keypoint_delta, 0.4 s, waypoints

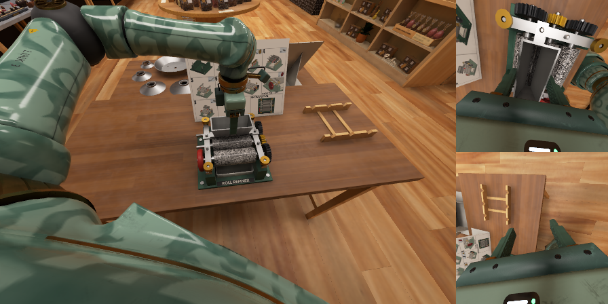R 527 172 178, 14 94 31, 43 22 -87, 71. L 11 336 350, -1 100 0, 12 0 -99, 59. Base. Camera 1319, 0 82 58, 100 0 0

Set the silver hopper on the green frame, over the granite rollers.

R500500500 L500501499500500492499499512 B500500500
